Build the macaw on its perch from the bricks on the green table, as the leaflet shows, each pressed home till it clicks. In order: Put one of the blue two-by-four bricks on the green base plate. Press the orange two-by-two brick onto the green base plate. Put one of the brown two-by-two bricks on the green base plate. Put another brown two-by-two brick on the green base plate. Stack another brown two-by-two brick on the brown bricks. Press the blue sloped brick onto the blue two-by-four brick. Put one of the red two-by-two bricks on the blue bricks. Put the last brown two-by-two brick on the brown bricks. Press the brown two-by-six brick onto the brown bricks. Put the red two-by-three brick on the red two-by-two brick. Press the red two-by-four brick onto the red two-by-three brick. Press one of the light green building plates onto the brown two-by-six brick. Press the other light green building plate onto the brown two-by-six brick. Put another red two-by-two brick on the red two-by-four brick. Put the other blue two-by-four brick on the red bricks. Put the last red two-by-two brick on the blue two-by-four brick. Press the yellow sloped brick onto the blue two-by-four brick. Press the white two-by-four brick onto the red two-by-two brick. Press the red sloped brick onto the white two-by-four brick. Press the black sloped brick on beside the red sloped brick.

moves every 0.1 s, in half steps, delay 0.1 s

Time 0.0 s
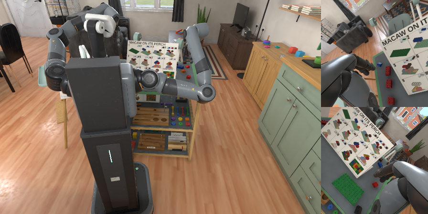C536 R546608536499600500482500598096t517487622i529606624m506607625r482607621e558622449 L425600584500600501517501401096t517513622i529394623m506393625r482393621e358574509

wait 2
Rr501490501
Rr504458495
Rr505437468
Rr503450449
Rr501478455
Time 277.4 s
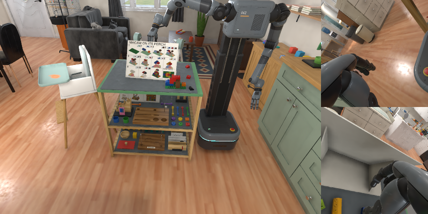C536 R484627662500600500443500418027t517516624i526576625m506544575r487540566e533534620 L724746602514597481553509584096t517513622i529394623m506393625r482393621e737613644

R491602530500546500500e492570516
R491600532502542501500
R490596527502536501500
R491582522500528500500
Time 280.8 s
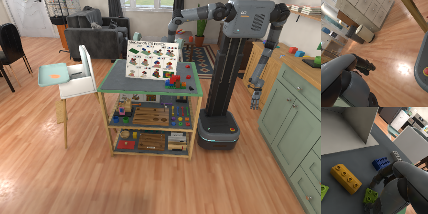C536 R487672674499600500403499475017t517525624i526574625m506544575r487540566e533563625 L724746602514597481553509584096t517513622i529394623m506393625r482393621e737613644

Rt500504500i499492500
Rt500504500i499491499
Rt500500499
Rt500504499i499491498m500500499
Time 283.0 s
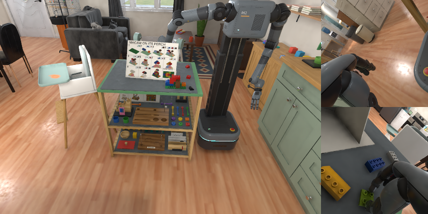C536 R481671676500600500403500475007t518529623i525561623m506544566r487542558e534566627 L725746601514597481553509584096t517513622i529394623m506393625r482393621e737613644

Rt499497500i500504500
Rt499489501i501510501m500500503r500499504
Rt498484500i501512501m500500506r500499505
Rt498482501m500500506r500499506
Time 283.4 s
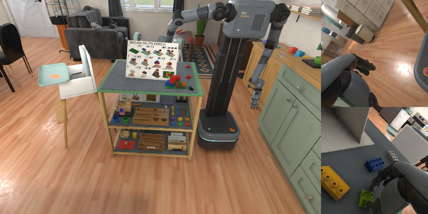C536 R480671676500600500403500475012t519527623i525567624m506544567r487542559e534566627 L725746602514597481553509584096t517513622i529394623m506393625r482393621e737613644

Ri500505501m500500505r500499505
Rt500499500i501505501m500500503
Rt500504500i500506501m500500502
R498498499t500505500i500506501r500500501
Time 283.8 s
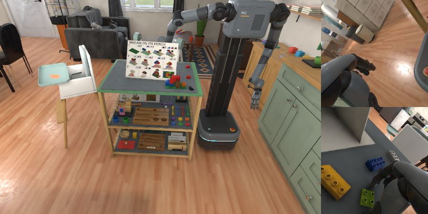C536 R481672676500600500403500475031t517511624i526573625m506544574r487540566e534566627 L725746602514597481553509584096t517513622i529394623m506393625r482393621e737613644

R497490498i501506501
R497476498
R500456500i500499500
R501456498500492500500
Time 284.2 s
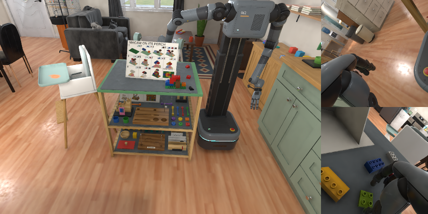C536 R480670676500600500403500475030t517515624i526579626m506544575r487540566e533564627 L724746602514597481553509584096t517513622i529394623m506393625r482393621e737613644

R503474495500478500500
R503492495498472499500
R499500497498478499500
R500502500500486500500
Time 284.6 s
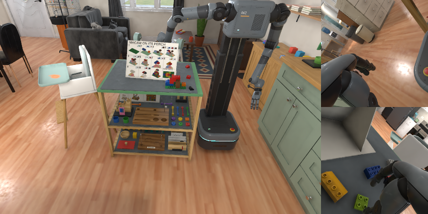C536 R481663675500600500407500463029t517515624i526578625m506544575r487540566e533560627 L725746602514597481553509584096t517513622i529394623m506393625r482393621e737613644

hold
hold
hold
hold
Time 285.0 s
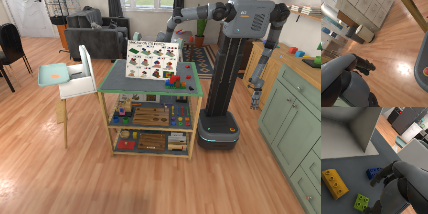C536 R481664675500600500409500458029t517515624i526578625m506544575r487540566e533561628 L724746602514597481553509584096t517513622i529394623m506393625r482393621e737613644

R497494501500496500500t500501500i500498499
R493490500500492500500
R485494505500486500500i500499500
R483500508500482500500
